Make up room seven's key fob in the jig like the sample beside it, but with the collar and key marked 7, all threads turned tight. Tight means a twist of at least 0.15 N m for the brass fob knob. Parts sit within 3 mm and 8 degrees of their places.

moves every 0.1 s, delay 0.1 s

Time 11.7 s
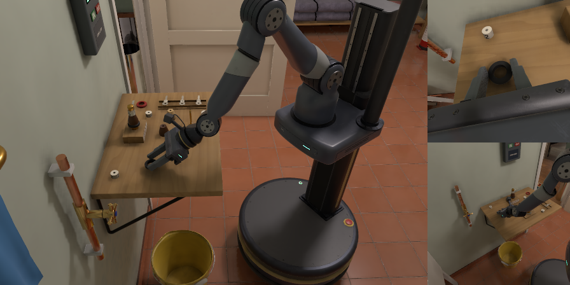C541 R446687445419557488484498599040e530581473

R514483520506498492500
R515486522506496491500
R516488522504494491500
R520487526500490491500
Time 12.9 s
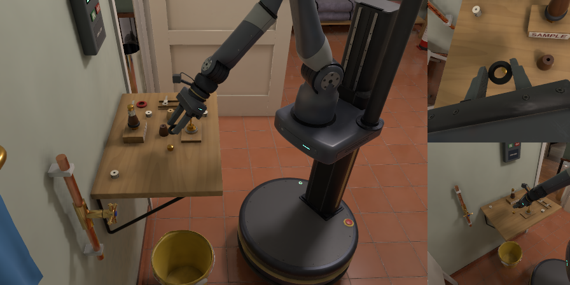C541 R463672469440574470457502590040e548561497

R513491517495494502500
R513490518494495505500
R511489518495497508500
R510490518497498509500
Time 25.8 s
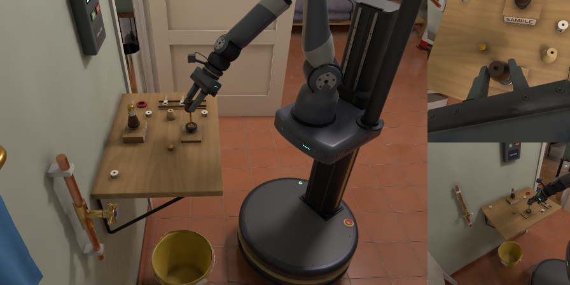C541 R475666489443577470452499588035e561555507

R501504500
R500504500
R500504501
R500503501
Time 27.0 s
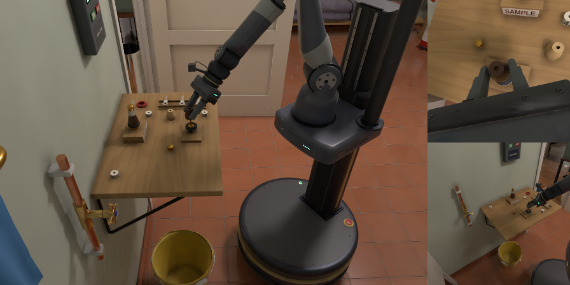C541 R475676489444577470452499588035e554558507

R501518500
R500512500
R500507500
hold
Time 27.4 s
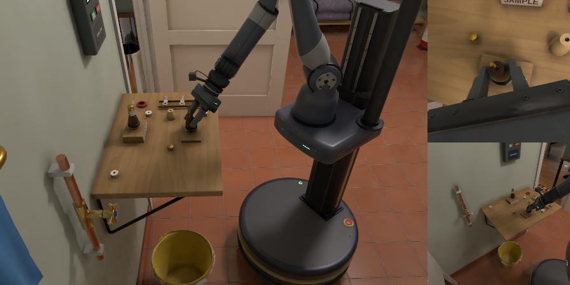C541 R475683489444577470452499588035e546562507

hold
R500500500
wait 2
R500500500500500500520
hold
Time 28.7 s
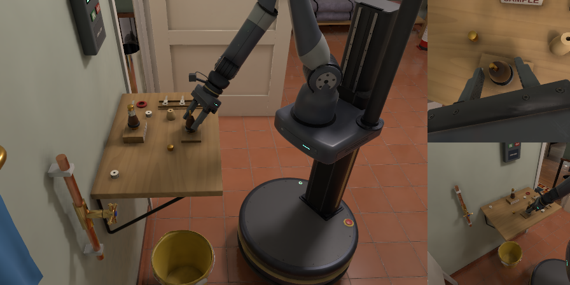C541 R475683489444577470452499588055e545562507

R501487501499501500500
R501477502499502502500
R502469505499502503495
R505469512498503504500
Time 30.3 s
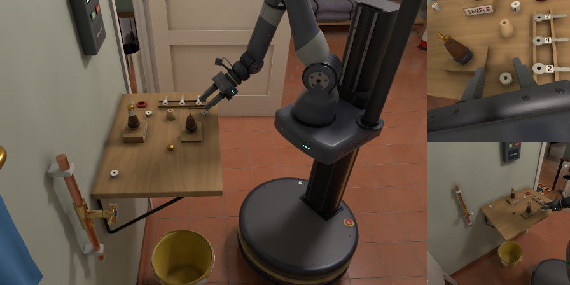C541 R486681516424559474468500595050e547564525

R500501500
hold
hold
R500506501
R499512502
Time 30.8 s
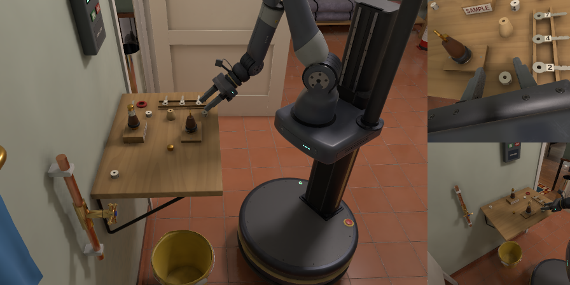C541 R486682516424559474468500595050e545564525

R499517502
R500519501501500500500
R501516500
R500510499
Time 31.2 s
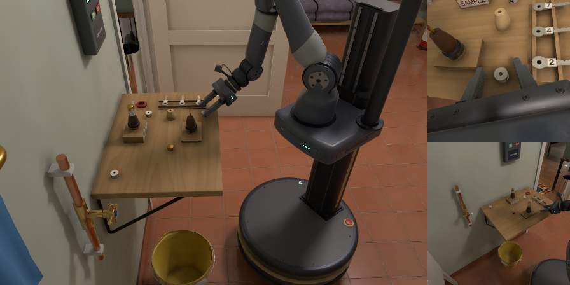C541 R486689517424559474468500595050e538570529

hold
hold
hold
R501500500500500500460
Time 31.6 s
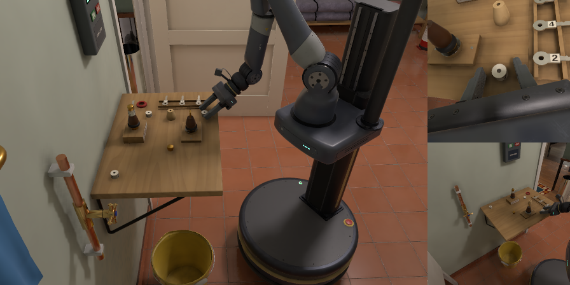C541 R486692517424559474468500595050e535572530

R501500500500500500460
R500500500500500500460
R500499500500500500463
hold
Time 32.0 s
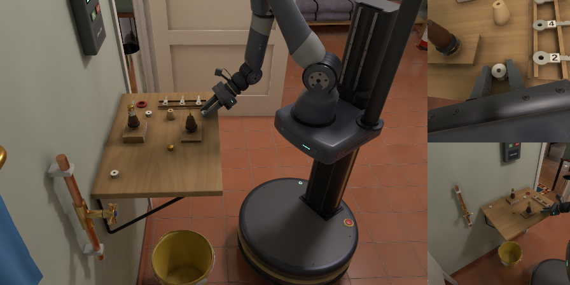C541 R486692517424559474468500595025e535573530

hold
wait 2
R500494498
R500487495500499500500
R498478486500497500500
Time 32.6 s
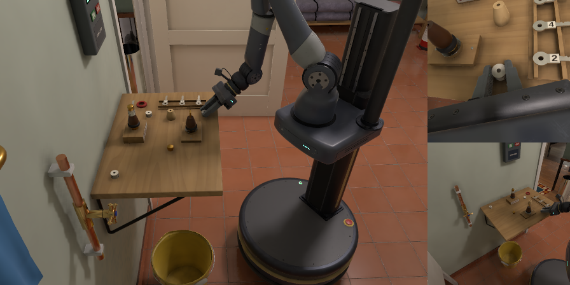C541 R486691517424559474468500595023e536572530

R496470477499496500500
R496466470500493500500
R496466468500492500500
R496470471500493500500
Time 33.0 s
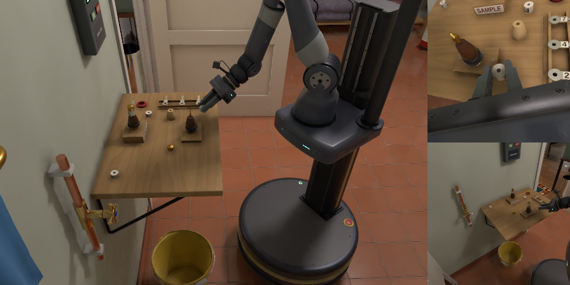C541 R485679508426559469462500592023e548562520

R496475475499494500500
R497481480499495500500
R497485485500497500500
R498490490
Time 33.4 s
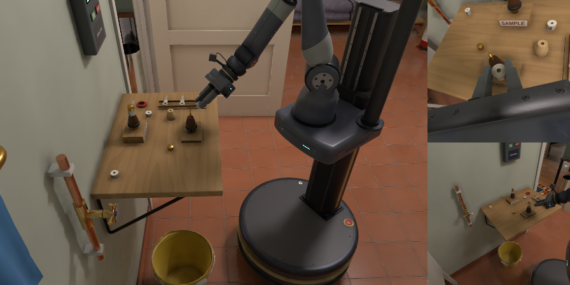C541 R483668496429559462453500588023e560556512

R499494493500499500500
hold
hold
R500500500
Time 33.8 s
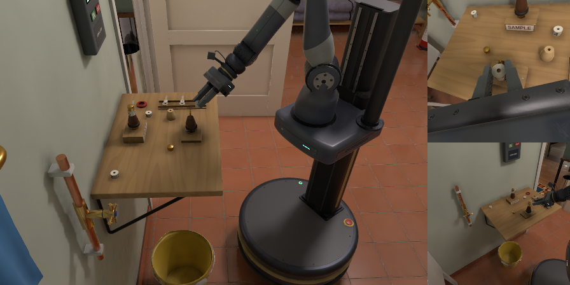C541 R482665493430560461452500588023e563555510

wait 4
R500500500
hold
hold
R495500498
R490500495
R486501493
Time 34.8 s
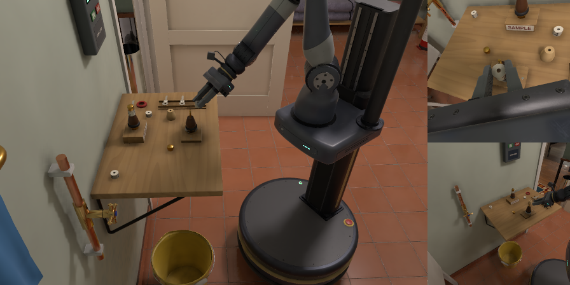C541 R481665493430560461452500588023e562555510

R485501493
R488502494
R493502497
R497501499
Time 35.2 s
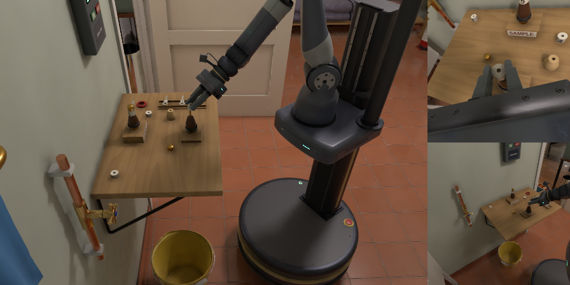C541 R475666490430560461452500588023e558557509

hold
hold
R501501500
R501503500
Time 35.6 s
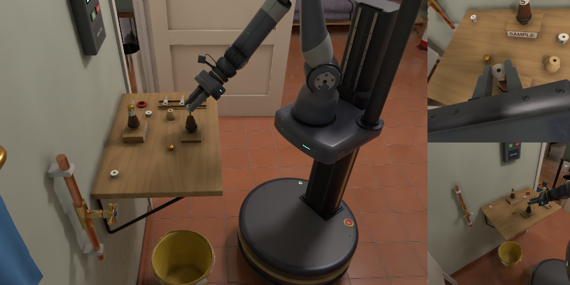C541 R475666490430560461452500588023e557557509

R500505500
R500505500
R500505500
R501505500
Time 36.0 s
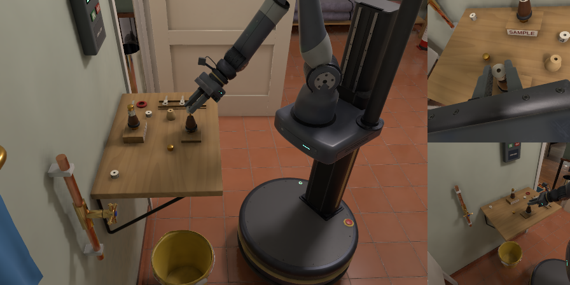C541 R475668489430560461452500588023e555558509

R501504500
R500504500
R500505500
R500505500
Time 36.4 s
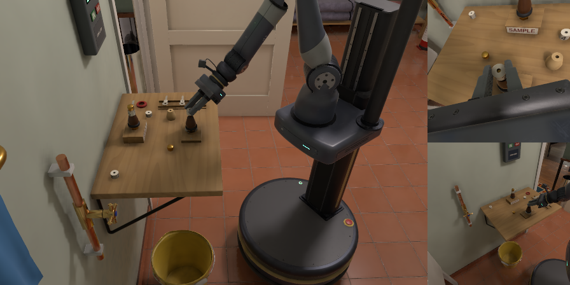C541 R475671489430560461452500588023e552559509

R500505500
R500504500
R500505500
R501505500
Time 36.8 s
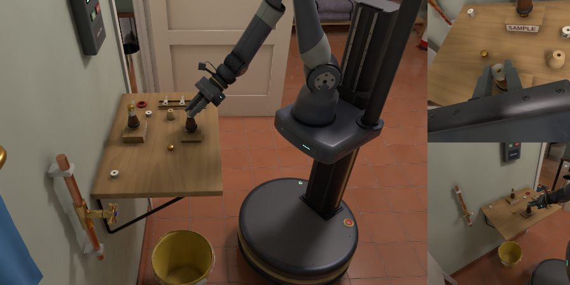C541 R475673489430560461452500588023e550560509

R501504500
hold
R500500500
hold
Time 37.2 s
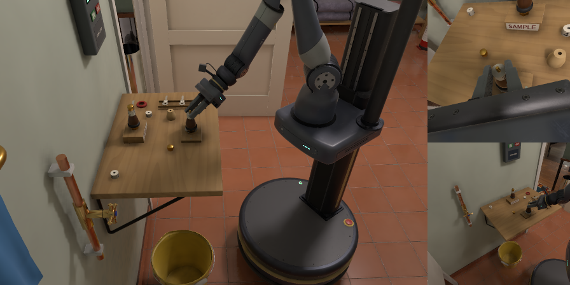C541 R475674489429559461452500588023e548561509

hold
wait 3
R500500500500500500521
hold
hold
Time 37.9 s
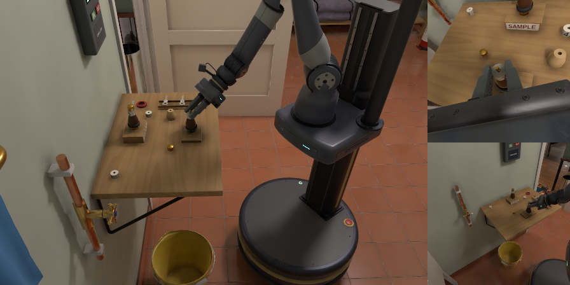C541 R475674489430560461452500588027e548561509

hold
hold
hold
R501493501
R500486501500499500500
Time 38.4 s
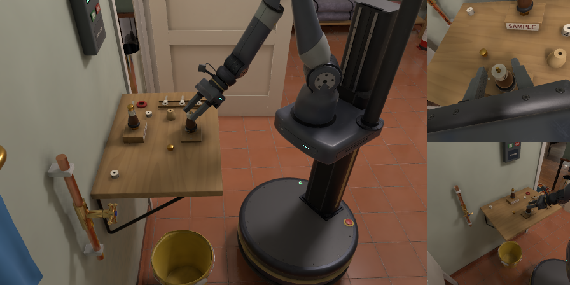C541 R475674489430560461452500588044e548561509

R496479505499494501500
R491476512499489501500
R484483525499483500500
R478494535500477500500
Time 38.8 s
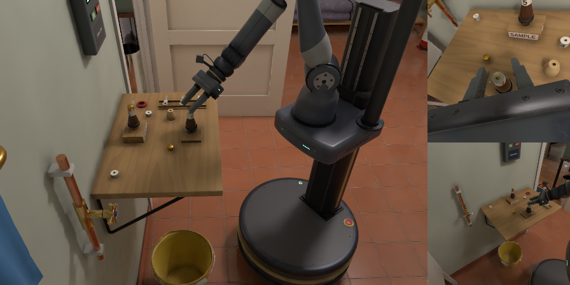C541 R473666492433558455445500583044e554558512

R476505541500472500500
R477510543499468500500
R478513543499467500500
R479513543499468501500
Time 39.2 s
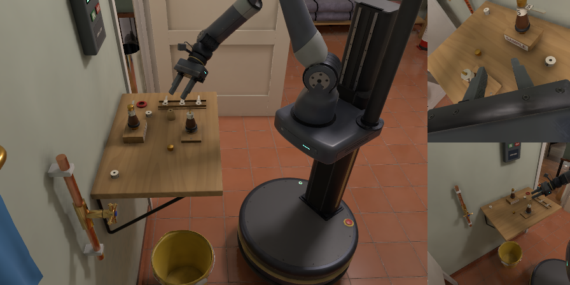C541 R462666509456558431416501555044e540568527

R480513539499472501500
R481514537499476501500
R484514531500481501500
R487515524500486501500
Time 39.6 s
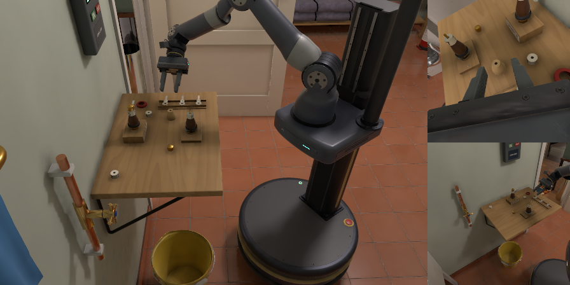C541 R454673527489556418401501514044e522591542

R491515515500491501500
R495515509500495501500
R498511504
R499508501
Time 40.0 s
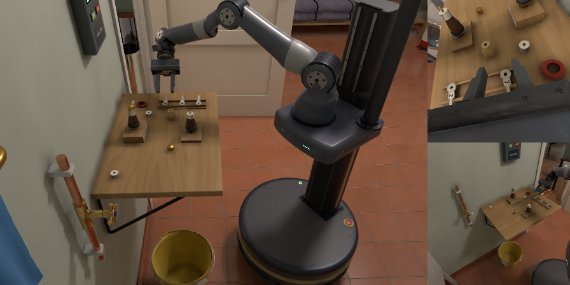C541 R449680535502556417400501498044e515607547

R500503499500500500500
hold
hold
hold
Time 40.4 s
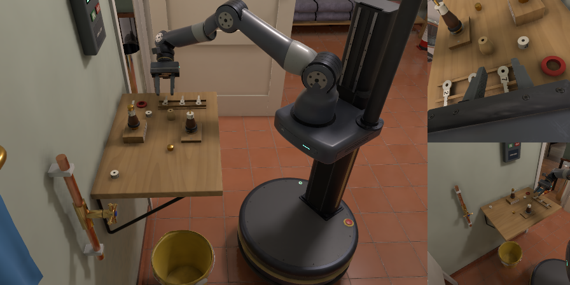C541 R449682535502556417400501498044e514610547

hold
hold
R501499499
R502498499
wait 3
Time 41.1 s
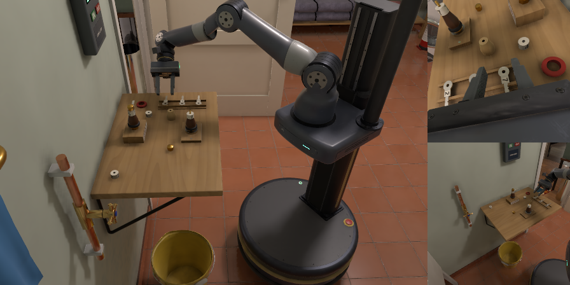C541 R449682535502556417400501498044e514609547

R500505501
R500510502500501501500
R500514502500502501500
R501515501
R501513500500501500500
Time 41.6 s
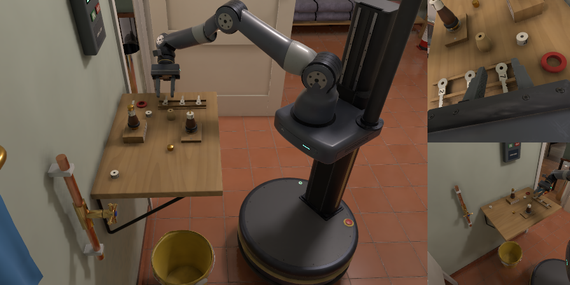C541 R449686535500556417400500500044e514611548

R500508500
R501503500
hold
hold
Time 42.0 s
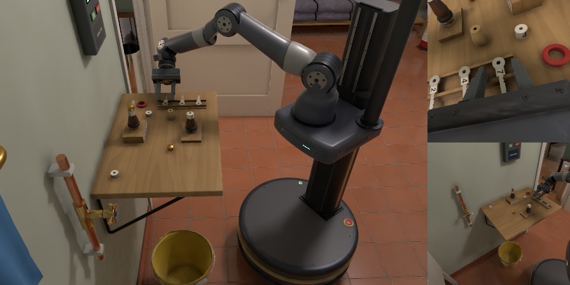C541 R449690536500556417400500500044e513613549

R501499499500500500460
R501499499500500500460
R500499499500500500460
hold
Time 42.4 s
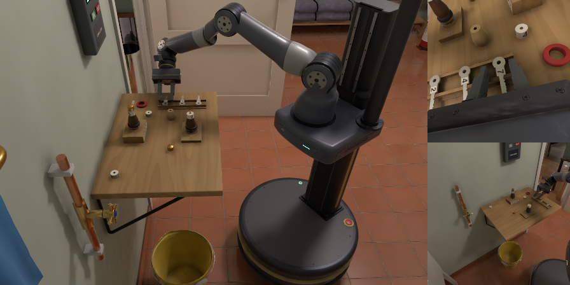C541 R449690536500556417400500500032e513613549

hold
hold
hold
hold
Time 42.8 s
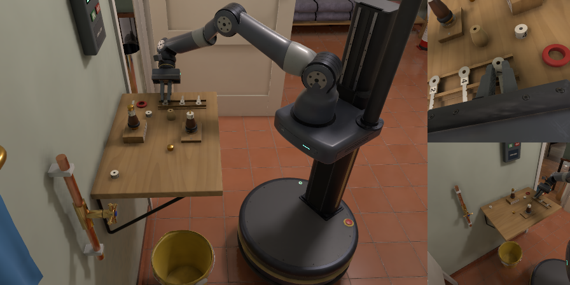C541 R449690536500556417400500500014e513614549

R503494498
R506487493
R514481483
R522477472
R529474463500499500500
